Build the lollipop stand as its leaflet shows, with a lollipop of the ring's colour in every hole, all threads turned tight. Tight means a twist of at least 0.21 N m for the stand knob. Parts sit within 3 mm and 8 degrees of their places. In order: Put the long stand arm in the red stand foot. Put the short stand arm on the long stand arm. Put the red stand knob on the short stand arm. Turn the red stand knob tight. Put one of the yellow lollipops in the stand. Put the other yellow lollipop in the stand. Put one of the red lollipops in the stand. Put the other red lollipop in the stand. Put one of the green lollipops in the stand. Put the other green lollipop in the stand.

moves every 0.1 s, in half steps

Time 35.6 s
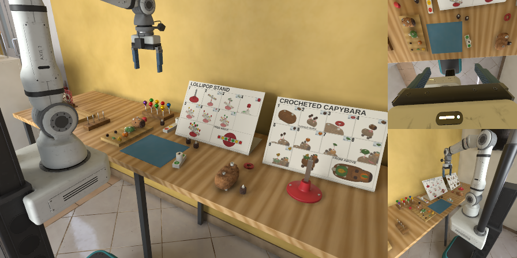C525 R455555511500600501584500445110e389479448

hold
B496500495
B486500484
B474501468
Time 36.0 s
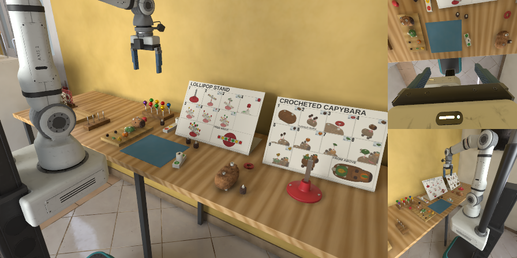C525 R454556507500600500583500444110e387479446

B467501457
R499498496 B468500454
B475500455
B486501466
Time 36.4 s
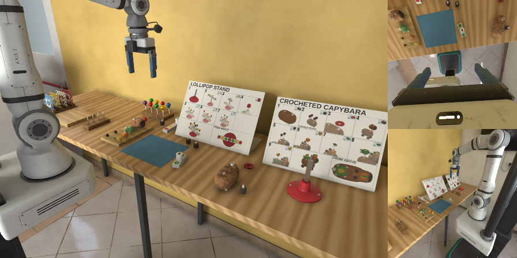C525 R453555491500600501578500438110e381479434

B496501477
B500502479
B500502475
B500502467
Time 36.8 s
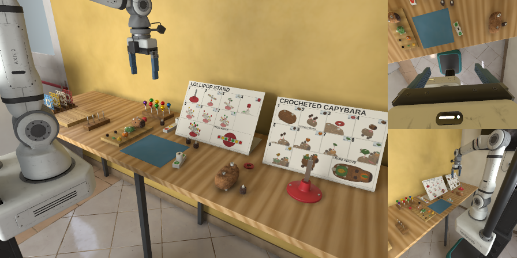C525 R456555486500600500575500433110e381479433

B500502458
B500502447
B500502436
R499500499 B501501428
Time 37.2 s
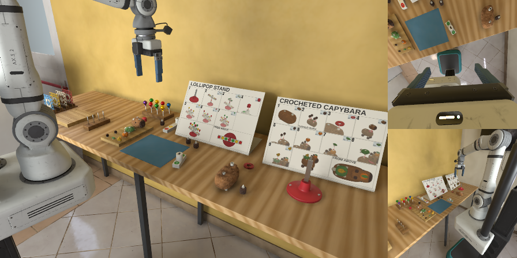C525 R461555478500600500568500427110e382479432

B501501418
B500501408
R499500499 B500501401
B501499397
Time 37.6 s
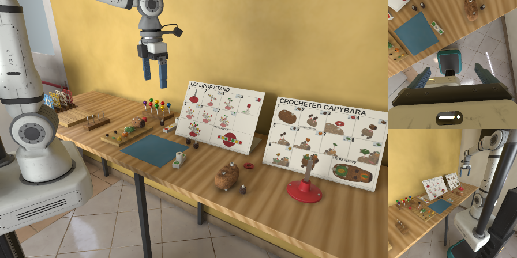C525 R469555461501600500554500416110e383479430

B502500391
R504500499 B500501386
B501500384
R499500499500502500500 B503497382
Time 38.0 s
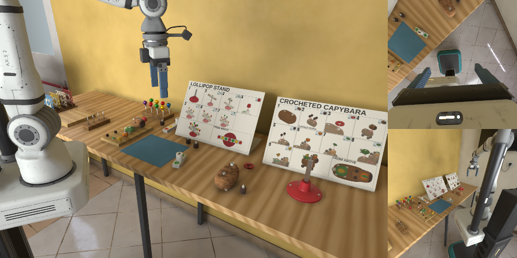C525 R476555434501600500531500405110e385479427

B501499379
B498501380
B501496389
R504500496 B504492396
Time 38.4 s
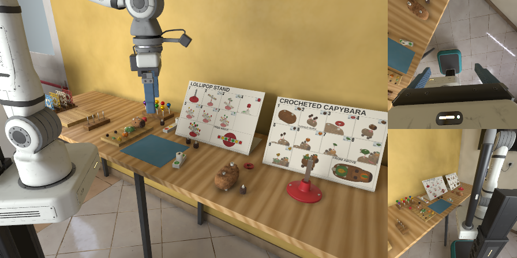C525 R476555404501600500503500400110e386479423

B501497401
B500497402
B504491415
B502493424
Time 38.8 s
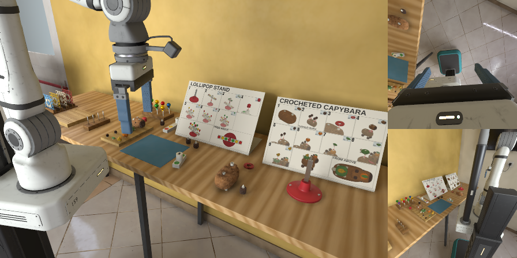C525 R471556379500600501480501402110e387479419

R503504500 B499497431
R489492521 B499493437
R502500496 B498491445
B496492448
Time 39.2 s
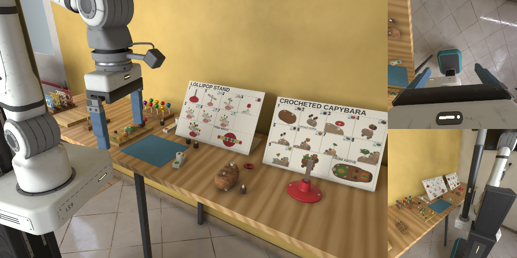C525 R465556367500600501466501406110e387479418

B497492453
R498496507499498499500 B498489464
R505504490 B497490473
hold
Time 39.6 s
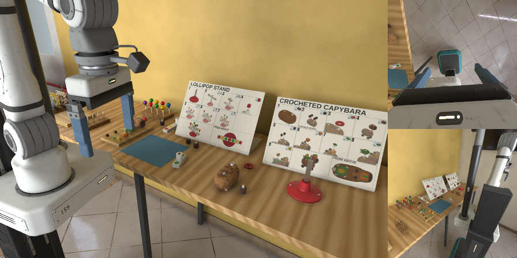C525 R461556362501600500460500408110e387479417

B498490491
R500500500 B499489501
B501490512
B503490524
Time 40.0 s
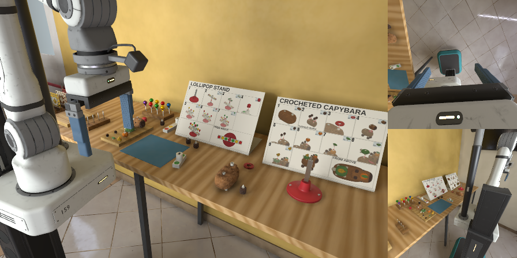C525 R461556361501600500460500408110e387479416

R501500501 B504490540
B505490553
R501500501 B507491565
B509491577
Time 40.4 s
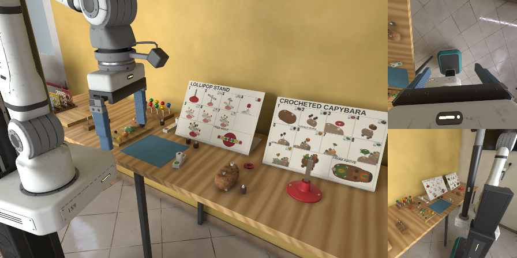C525 R469555368501600500468500405110e390479416

R501500501 B511492587
B512492596
B512493606
R499500501500498500500 B512494616
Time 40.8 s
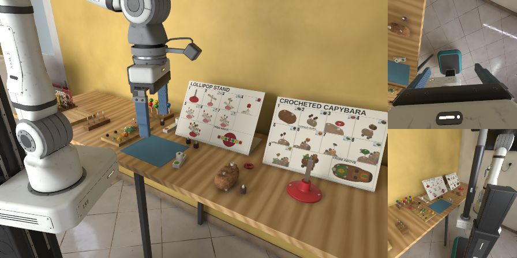C525 R481556382501600500484500401110e396479417

B514496622
B515497628
R503500503 B515496631
B516499635
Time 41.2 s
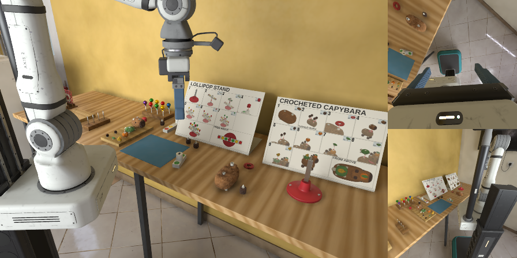C525 R492556402501600500504500400110e402479419

B519503635
B518501637
B516499636
B522506629
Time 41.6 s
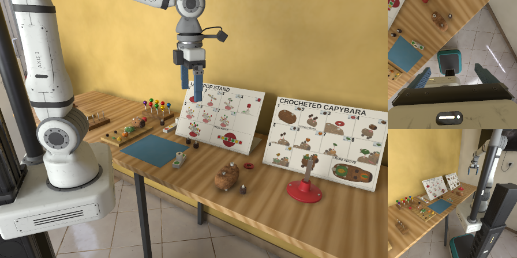C525 R498555435501600501536501407110e408479424

B524508621
B518500605
B519501614
B521506607
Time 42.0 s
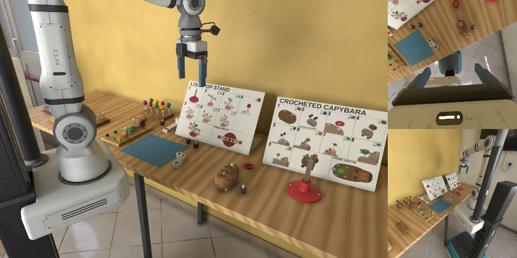C525 R498555468501600502559501419110e413479433

B516501597
R502500490 B513498595
B513504588
B511506579
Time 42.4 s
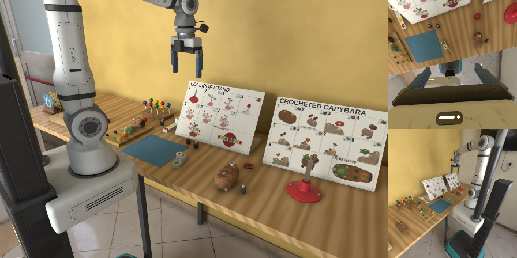C525 R494555489501600501573501431110e417479440

B509503573
B509505567
R502498496 B509508555
B507507549
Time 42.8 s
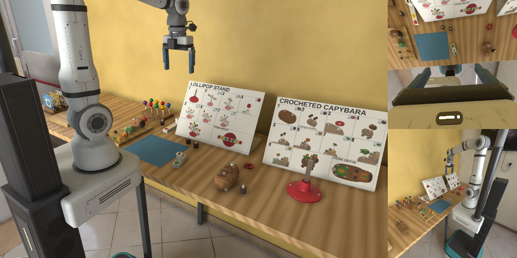C525 R485556507500600501583500444110e418479444

R502498493500502500500 B507506543
B506508532
B504508523
R500502503 B501508516
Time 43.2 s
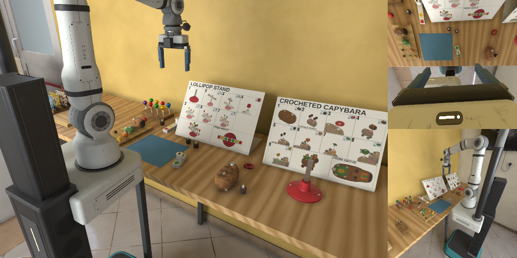C525 R480556515500600500587500451110e419479447

hold
R500500497
hold
hold
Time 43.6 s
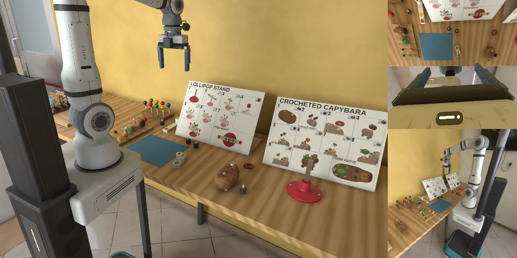C525 R480556515500600501587500451110e419479447

hold
hold
hold
hold
hold
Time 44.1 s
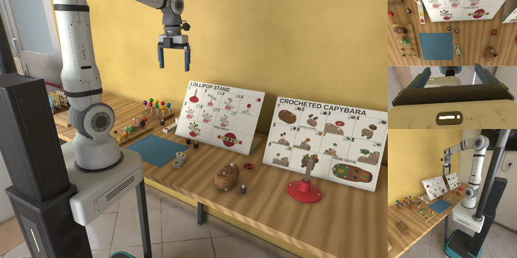C525 R480556514500600501587500451110e419479447

hold
R495518518496490498460 B500500500
R488536538493480498460
R483552556489472499460
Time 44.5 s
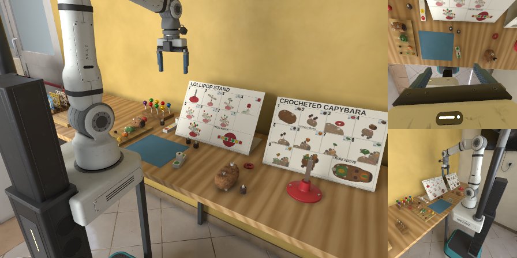C525 R479561520501600497592498460099e421479450

R481560566487468498460
R480564570486466496460
R478564568486466496464
R480564570487464498500
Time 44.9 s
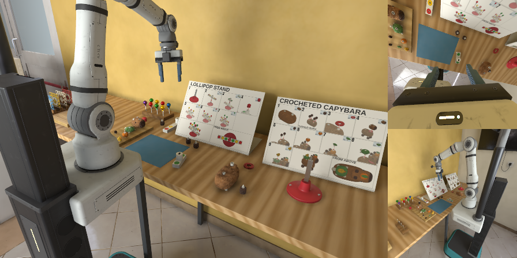C525 R474575535506599486599492485063e429481465

R480566570487464498500
R481564571487466498500
R480564570487466498500
R480564570487464498500
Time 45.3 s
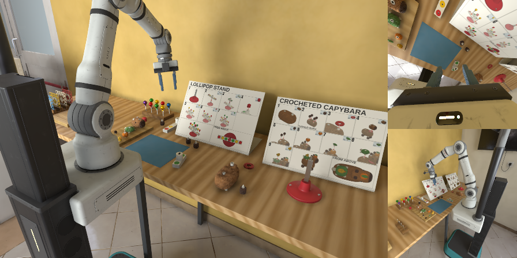C525 R470589551512597478599491513050e433488484

R480564570487464498500
R481566571487466498500
R482566570486466496500
R485564570486464496500
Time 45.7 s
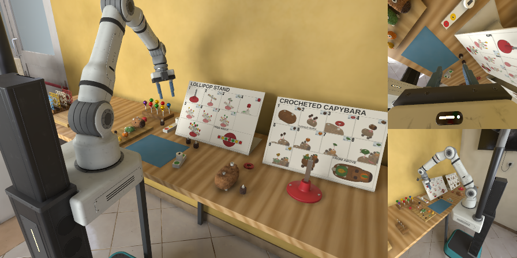C525 R466603566520594472592492539050e434499504

R491564573487464498500
R504564572487464498500
R518564573487464498500
R530562572489466497500
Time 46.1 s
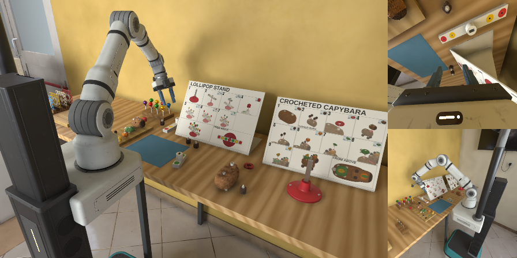C525 R468618582530590469577496563050e434514521

R539558570489466497500
R544558566490472498500
R541558560493478498500
R530552545
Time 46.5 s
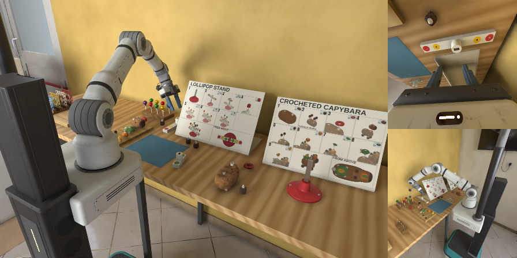C525 R476630596537587469564501577050e437533533

R519542526
R509522510501500499500
R504506502
hold
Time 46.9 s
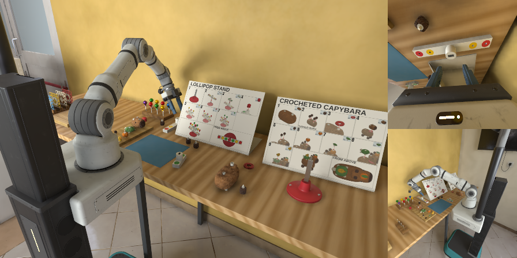C525 R478635598537587469564500577050e438540536

hold
hold
hold
R497518500
R496538501
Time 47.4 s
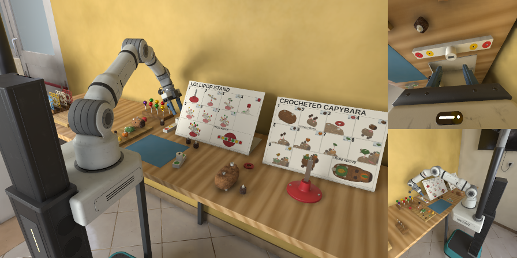C525 R478637598537587469564500577050e438541536

R496550501
R499550501
R499546499
R500536500
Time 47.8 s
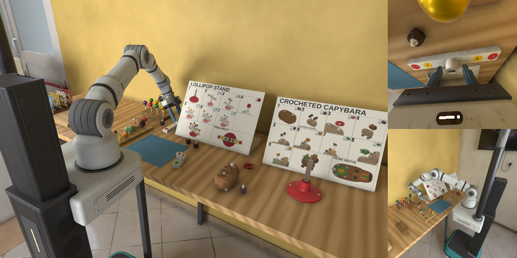C525 R477648598537587469564500577050e438547539

R500518500
R500504500
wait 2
R500500500500500500460
R500498500500500500460
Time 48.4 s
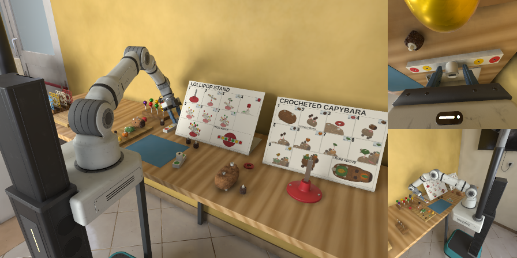C525 R477649599537587469564500577050e439549539

R500498500500500500460
R500500500500500500460
R500500500500500500461
hold
